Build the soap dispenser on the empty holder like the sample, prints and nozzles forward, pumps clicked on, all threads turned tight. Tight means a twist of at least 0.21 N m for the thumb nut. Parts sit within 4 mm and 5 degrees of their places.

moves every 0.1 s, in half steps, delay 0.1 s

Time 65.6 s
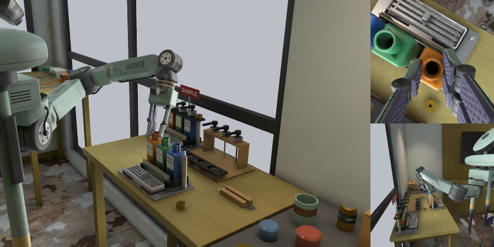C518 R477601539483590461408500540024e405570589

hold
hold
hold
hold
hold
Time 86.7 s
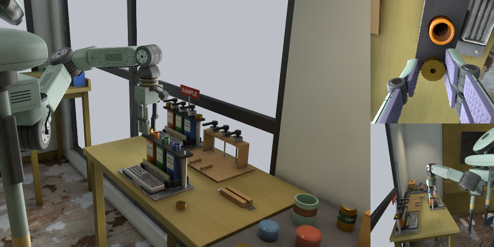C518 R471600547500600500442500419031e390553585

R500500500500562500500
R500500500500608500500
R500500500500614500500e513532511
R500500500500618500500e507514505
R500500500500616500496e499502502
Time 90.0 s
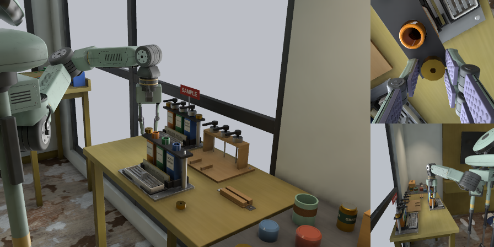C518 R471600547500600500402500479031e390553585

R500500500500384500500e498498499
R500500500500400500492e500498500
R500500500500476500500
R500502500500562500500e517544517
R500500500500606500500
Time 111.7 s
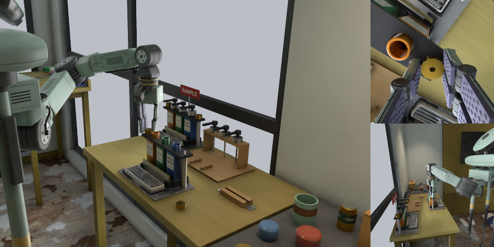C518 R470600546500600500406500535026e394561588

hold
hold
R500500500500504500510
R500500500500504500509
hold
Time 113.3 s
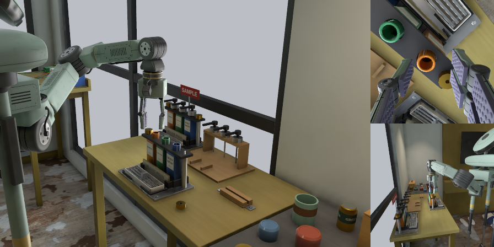C518 R475592534499600500401499511046e402550582

R542506398500426500500e590500466
R541504396499424497500e591498458
R542504400499426497500e594512457
R542504400498424499500e593512448
R542506400498426499500e589512440
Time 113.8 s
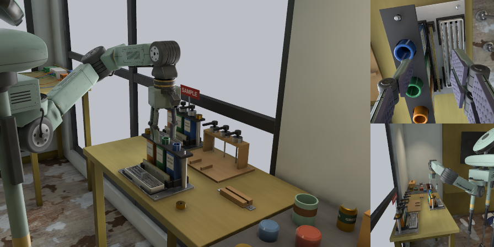C518 R487593508500600500415500447046e427550572

R540510400501426498500e576502436
R538528405501430498500e573514439
R534548417499438497500e561520447
R526574437498452499500
R519592458498468499500
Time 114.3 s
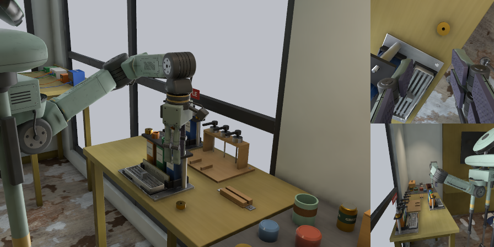C518 R497599483500600500463500407046e447553556

R510598478498482499500
R503592491
R500570500
R499548502
R501522503
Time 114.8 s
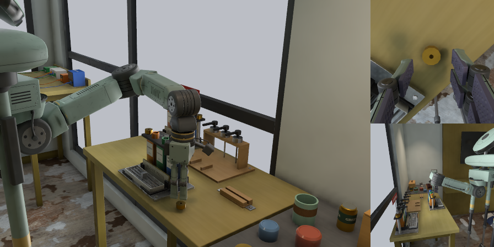C518 R500621477499600500478500402046e453561554

R500506500
hold
hold
R499514502500498500500
R499528502
R500534500
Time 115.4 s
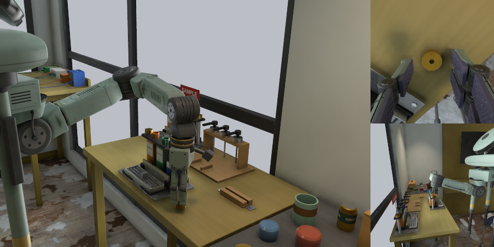C518 R500625477500600500478500402046e453563554

R500528500
R500516500
hold
hold
R500500500502500501476
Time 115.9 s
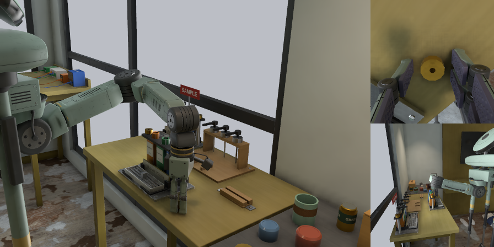C518 R500631477500600500479500402046e454565555

hold
hold
hold
hold
hold
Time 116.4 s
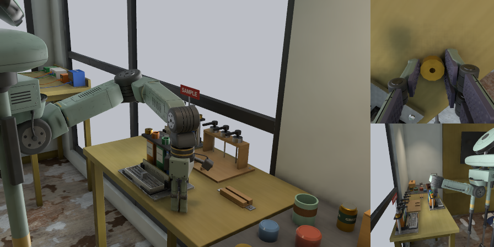C518 R500631477499600500479500402027e454565554

hold
R500500500498500499494
hold
hold
hold
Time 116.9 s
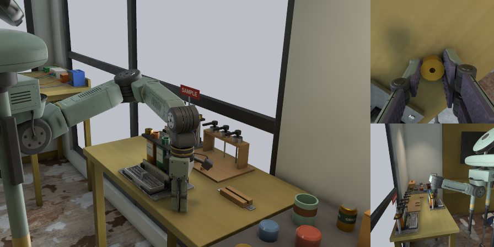C518 R500631477500600500479500402026e454565555

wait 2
R500482500
R500462500500498500500
R499436502503494499500
R501416504502490501500
R500406511500476500500e490476499
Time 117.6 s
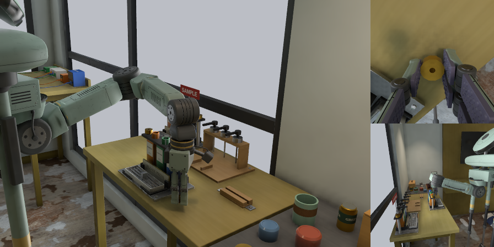C518 R500624477500600500481500402026e453562554

R502408518500460500500e490488505
R502426524500444500500e485478505
R503444529500434500500
R501466532500428500500e481482512
R503478535499426502500e486500514
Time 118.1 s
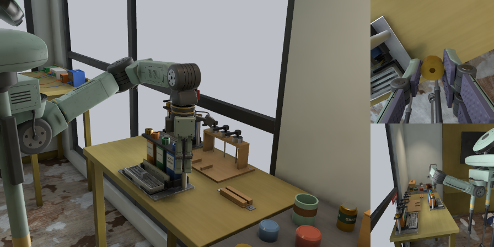C518 R500603482501600500520500402026e449554555

R504482536499424502500e482494515
R503482533500424500500e479482512
R503482533502422501500e486498514
R503482535502424501500e486498514
R503484535500424500500e478486514
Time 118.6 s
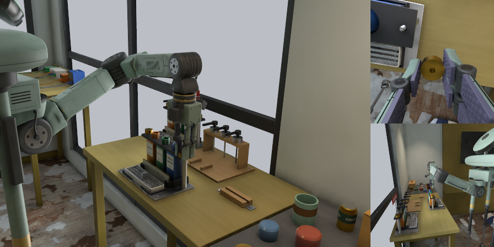C518 R501597492500600500582500443026e443553560

R501482532500424500500e478488514
R503484533500424500500e487500512
R503488533500426500500e485496512
R503492529500434500500
R502500524500446500500
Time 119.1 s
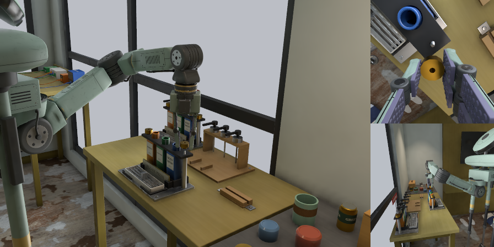C518 R501593500500600500600500501026e439551563

R502510518500462500500
R500518511500476500500
R501514504500488500500
hold
hold
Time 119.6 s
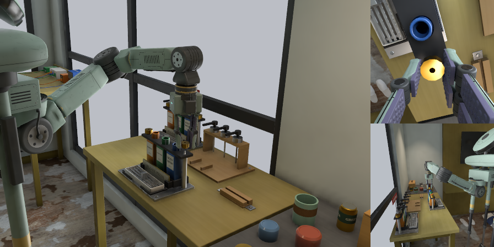C518 R502595504500600500595500532026e436549564

hold
R500506500
R501512498
R501516498
R500514500
R500512500
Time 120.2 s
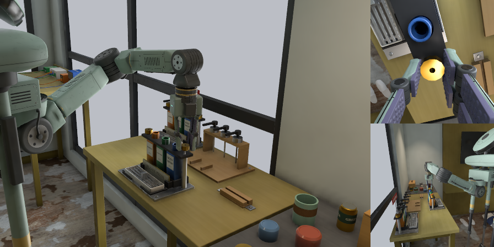C518 R502598504500600500595500532026e436550565

R500510500
hold
R500502500
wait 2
R500502500500546500506
R500502500500592500500e516538508
